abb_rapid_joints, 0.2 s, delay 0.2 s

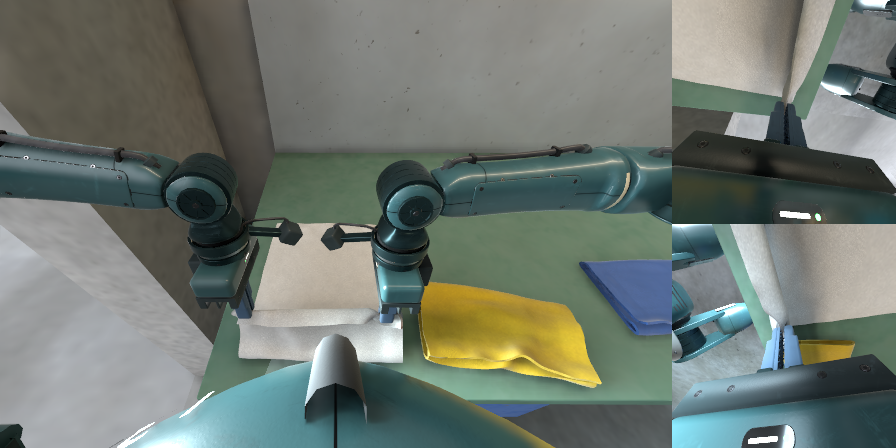R joints 90 32 -95 124 96 -85 2, 302 -79 905, -16 0 -99, 99 -1 -16, 4. L joints 105 43 -110 129 102 -76 -9, 305 140 912, -15 0 -99, -99 0 15, 3. Torso joints 360. Base. Head 0 45. Camera 111 0 1290, 71 0 -71, 0 -100 0
T_ROB_R: MoveAbsJ [90.4,32.3,-95.5,123.9,96.3,-85.4,1.8], vmax, fine, tool0;
T_ROB_R: g_MoveTo 4.1;
T_ROB_L: MoveAbsJ [105.3,43.2,-110.4,128.6,101.8,-76.4,-9.4], vmax, fine, tool0;
T_ROB_L: g_MoveTo 3.4;
Set_torso [360.0];
Set_base [0.0,0.0,0.0];
Set_head [-0.1,45.1];

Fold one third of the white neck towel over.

T_ROB_R: MoveAbsJ [85.5,30.9,-96.9,112.2,99.3,-85.7,-8.8], vmax, fine, tool0;
T_ROB_R: g_MoveTo 0.0;
T_ROB_L: MoveAbsJ [98.8,39.8,-111.5,116.3,105.4,-77.3,-19.1], vmax, fine, tool0;
T_ROB_L: g_MoveTo 0.0;
Set_head [-0.1,45.0];
